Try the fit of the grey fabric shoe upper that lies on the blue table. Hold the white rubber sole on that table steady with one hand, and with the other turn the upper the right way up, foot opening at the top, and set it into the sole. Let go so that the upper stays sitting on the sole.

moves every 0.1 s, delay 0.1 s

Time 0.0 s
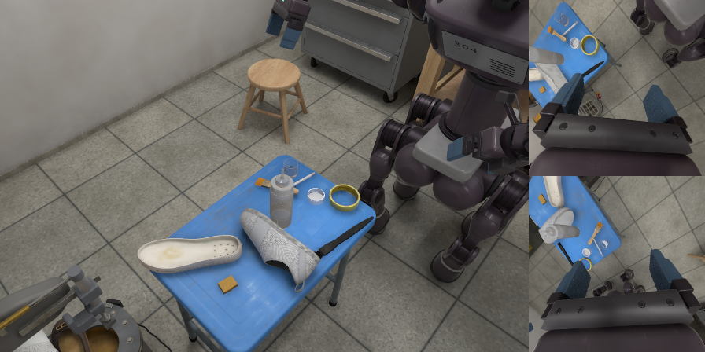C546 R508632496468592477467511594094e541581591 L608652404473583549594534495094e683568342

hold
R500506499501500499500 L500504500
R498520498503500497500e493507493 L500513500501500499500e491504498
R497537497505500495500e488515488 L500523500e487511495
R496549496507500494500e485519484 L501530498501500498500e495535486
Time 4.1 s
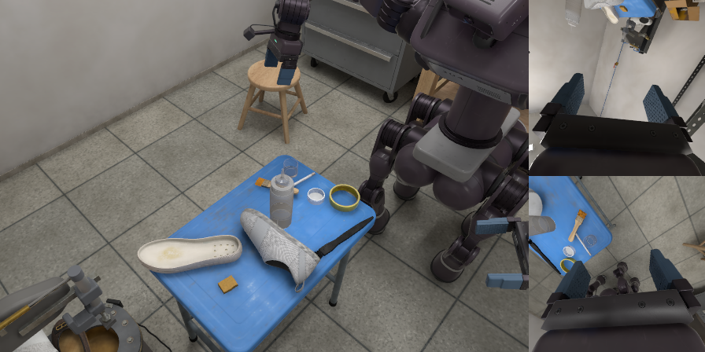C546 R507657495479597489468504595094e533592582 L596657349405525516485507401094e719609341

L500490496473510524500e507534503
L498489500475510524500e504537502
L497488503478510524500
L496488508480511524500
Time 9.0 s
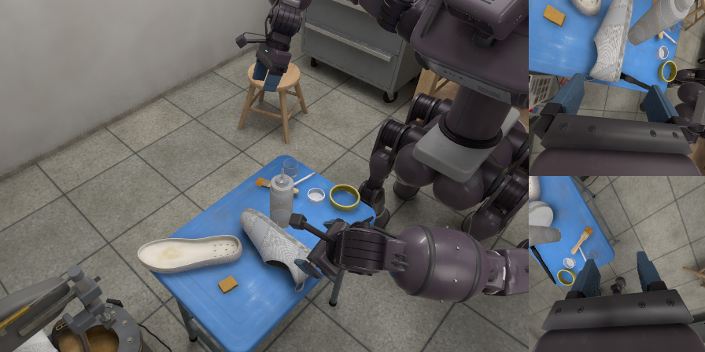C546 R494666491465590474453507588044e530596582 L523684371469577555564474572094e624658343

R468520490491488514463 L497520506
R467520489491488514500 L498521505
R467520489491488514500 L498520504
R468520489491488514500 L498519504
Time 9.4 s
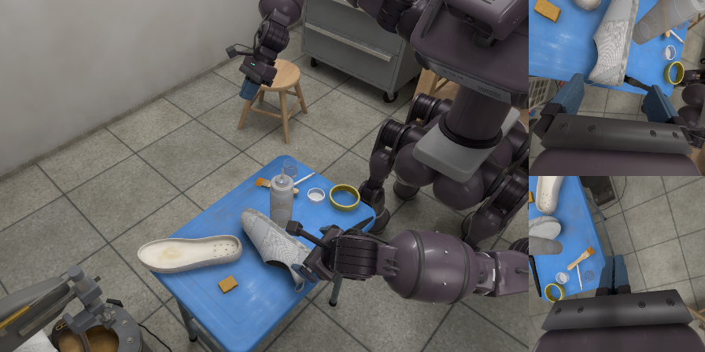C546 R481674486455578457438506578000e527601580 L522692373469577555564474572094e624662346

R469520489491488514500 L497516504
R469520489491488514500 L498512503
R469519489492488514500 L499508502
R471518487493488513500
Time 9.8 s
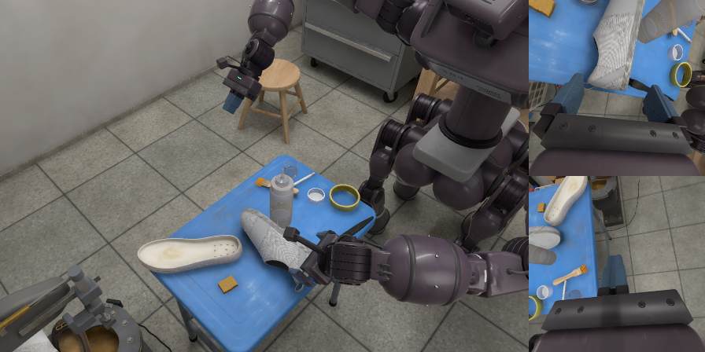C546 R468682482450563441425502566000e522612578 L521698374469577555564474572094e623664347

R474516484494488511500
R476514481495487509500
R478511479497487508500
R480509476498486506500
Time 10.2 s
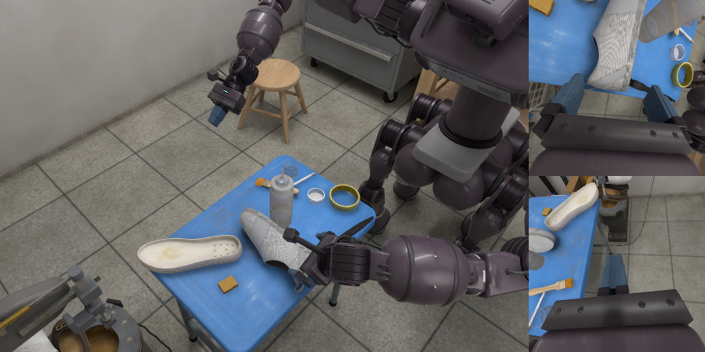C546 R459688476452552429416495554000e519622575 L521698374469577555564474572094e623664347

R482507473500486505500
R485505471501487503500
R487503471503487502500
R490501474503489501500
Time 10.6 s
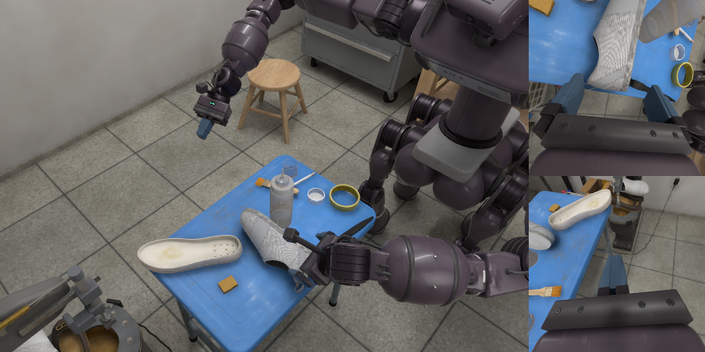C546 R451691464465548420407489535000e508625562 L522698374469577555564474572094e623664347

R493499478503491500500
R496499482503493499500
R496498483504493500500
R497499482504493500500
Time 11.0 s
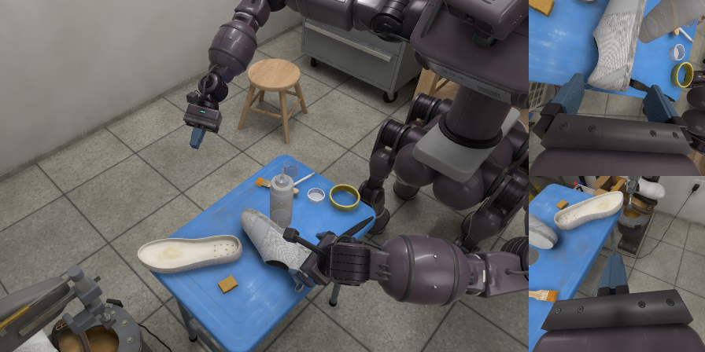C546 R448691455475552418403488522000e502620552 L522698374469577555564474572094e623664347

R497498482504494499500e491496483
R498498483504494498500
R498498484505494498500
R498498483505494499500
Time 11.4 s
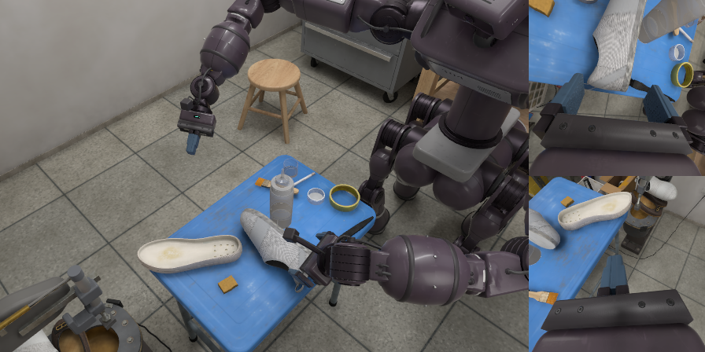C546 R447691448483556419401488512000e498619545 L521698375469577555564474572094e623664347

R498497480505493499500
R498496473507490498500e492515481
R498494466509488497500e490524474
R497495461511487496500
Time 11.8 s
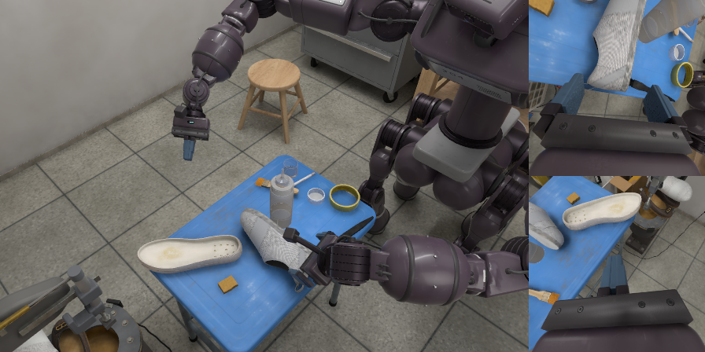C546 R446689439494563423401490499000e494625537 L522698375469577555564474572094e623664347

R496494458511486496500
R497497458511486496500
R498504461510487497500
R500516466507490498500
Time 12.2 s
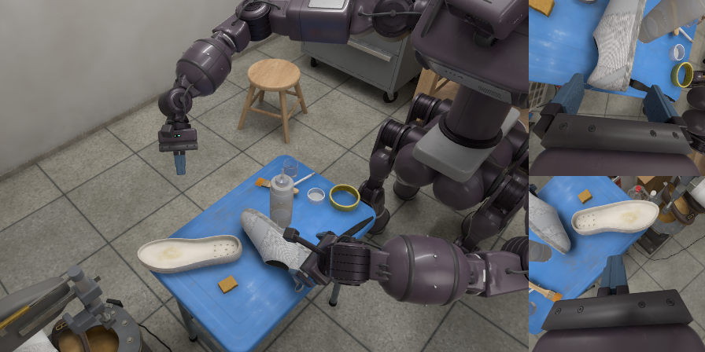C546 R445688424510573432402496481000e490632523 L521698375469577555564474572094e623664347

R502529472505494499500
R503539479503497499500
R504539485
R503530490
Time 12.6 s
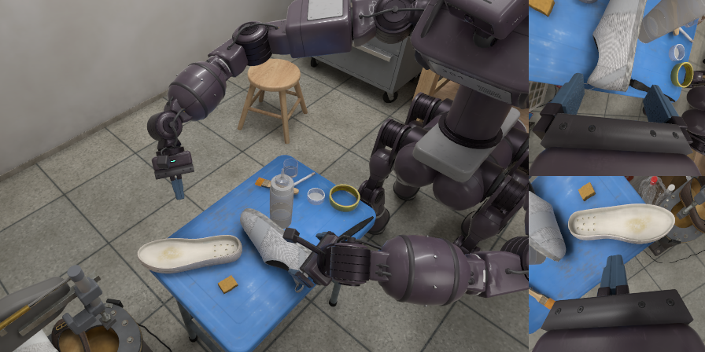C546 R445698412519578440404501471000e490641505 L522698374469577555564474572094e623664347

R502520494
R501510497
hold
hold
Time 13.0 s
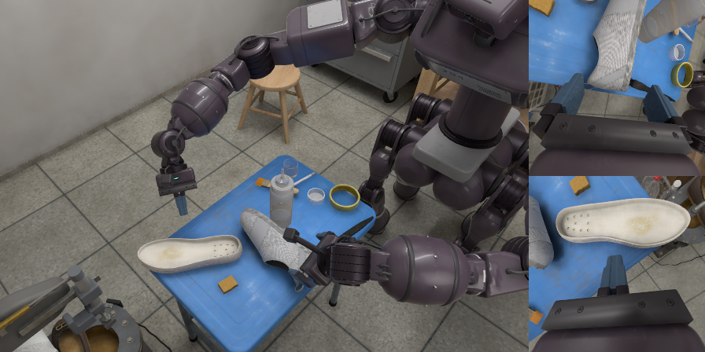C546 R446707409519578440404500471000e491646501 L522698374469577555564474572094e623664347

hold
R501506497 L497506503
R501513493 L495512507
R503521488500499500500 L493518510
R503523486 L492519511
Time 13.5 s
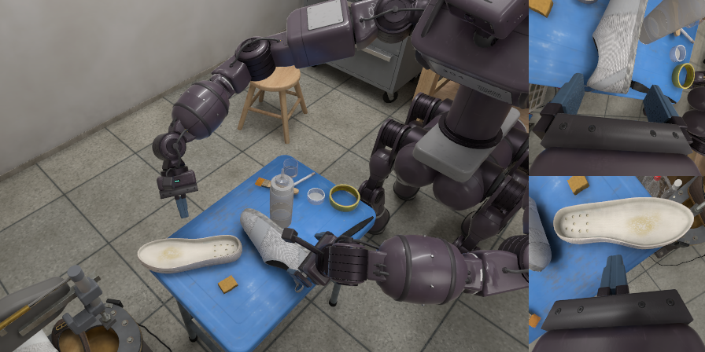C546 R446710408519578440404500471000e492649497 L520701376469577556564474572094e622666350

R504522487500499500500 L490519512
R502519489 L490520512
R502514492 L491520511
R502510495 L492519510
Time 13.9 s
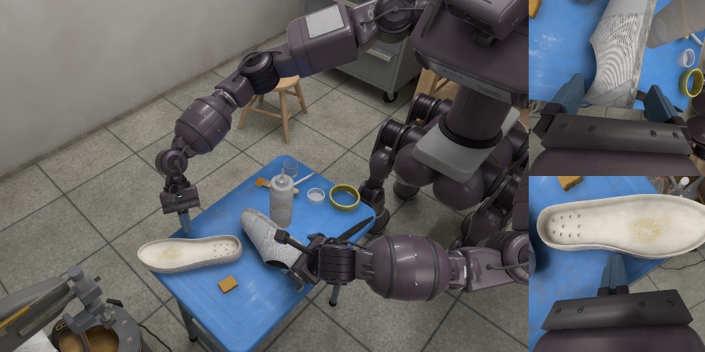C546 R447718403520578440405501469000e494653491 L517708381469577556564474572094e618668353

R501508497 L494514509
R501508497 L496509506
R501509496 L498505502
R501510497
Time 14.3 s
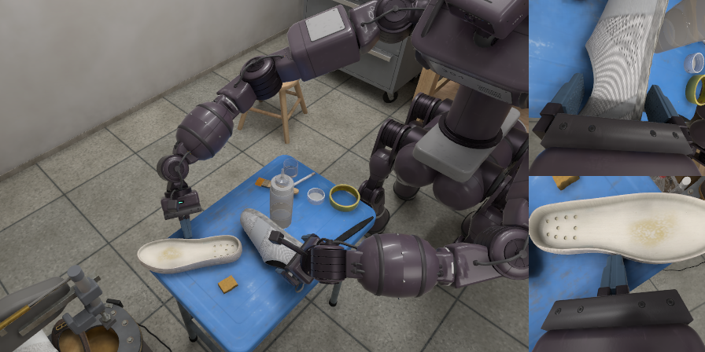C546 R448720401519577440405500469000e495655488 L514714384469577556564474572094e615670357

hold
R501510497
hold
hold
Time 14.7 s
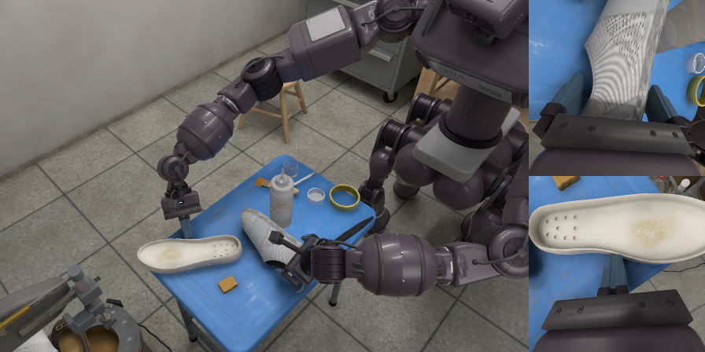C546 R448720401519577439405500469000e495656488 L515715384469577556564474572094e615670357

hold
L498501499
L497501499
hold
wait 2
